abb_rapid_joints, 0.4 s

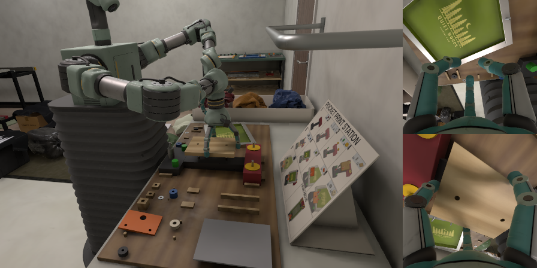R joints 83 26 -90 104 -134 107 43, 486 -88 106, 5 0 -100, -100 0 -5, 139, tips 0 -68 149, 76 33 145, -75 33 145. L joints 114 36 -126 122 -104 73 -13, 416 179 140, 0 0 -100, 34 -94 0, 39, tips 0 27 147, 24 -14 146, -24 -14 146. Torso joints 330. Base. Camera 623 -947 521, -21 90 -39, 98 21 -6
T_ROB_R: MoveAbsJ [83.1,26.5,-89.7,103.6,-133.6,106.8,43.3], vmax, fine, tool0;
T_ROB_R: g_MoveTo 139.4;
T_ROB_R: Set_thumb [0.0,-68.0,149.0];
T_ROB_R: Set_index [75.7,33.4,144.9];
T_ROB_R: Set_middle [-75.5,33.1,144.8];
T_ROB_L: MoveAbsJ [114.3,36.4,-126.1,121.9,-104.2,73.4,-12.6], vmax, fine, tool0;
T_ROB_L: g_MoveTo 38.6;
T_ROB_L: Set_thumb [0.0,27.0,146.6];
T_ROB_L: Set_index [23.7,-13.7,146.2];
T_ROB_L: Set_middle [-23.9,-13.7,146.5];
Set_torso [330.1];
Set_base [0.0,0.0,0.0];

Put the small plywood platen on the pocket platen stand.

T_ROB_R: MoveAbsJ [80.1,26.2,-90.6,102.3,-135.2,104.5,43.8], vmax, fine, tool0;
T_ROB_R: g_MoveTo 124.7;
T_ROB_R: Set_thumb [0.0,-66.1,149.4];
T_ROB_R: Set_index [45.5,28.1,151.9];
T_ROB_R: Set_middle [-45.5,28.1,150.8];
T_ROB_L: g_MoveTo 38.2;
T_ROB_L: Set_thumb [0.0,26.7,146.6];
T_ROB_L: Set_index [23.8,-13.7,146.1];
T_ROB_L: Set_middle [-23.9,-13.8,146.4];
